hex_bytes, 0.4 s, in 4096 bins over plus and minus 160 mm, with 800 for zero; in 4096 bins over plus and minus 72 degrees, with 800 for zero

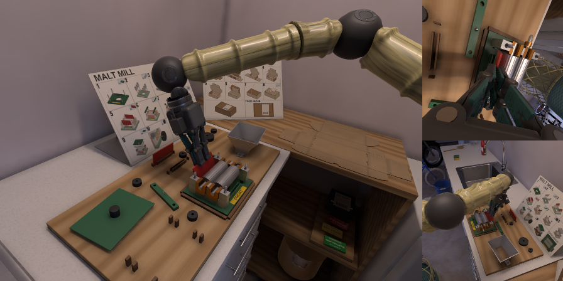R 3 351 518, 40 90 -16, 77 -43 -47, 3. Base. Camera 1363, 4 50 87, 100 -9 0

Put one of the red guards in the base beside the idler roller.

7FE7D384A805803801FFF800800800
